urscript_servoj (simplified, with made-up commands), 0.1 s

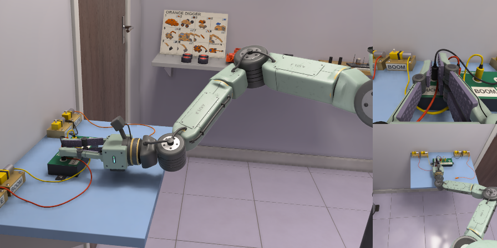R joints 45 93 -116 105 -15 -61 -64, 938 33 58, 100 1 -6, 1 -100 2, 10. Torso joints 583. Camera 620 812 459, 5 -93 -37, -100 -8 6
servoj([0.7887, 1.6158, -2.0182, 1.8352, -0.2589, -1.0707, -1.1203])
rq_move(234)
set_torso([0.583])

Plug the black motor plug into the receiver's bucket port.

servoj([0.7872, 1.6125, -2.0215, 1.8324, -0.2702, -1.0747, -1.1197])
rq_move(204)
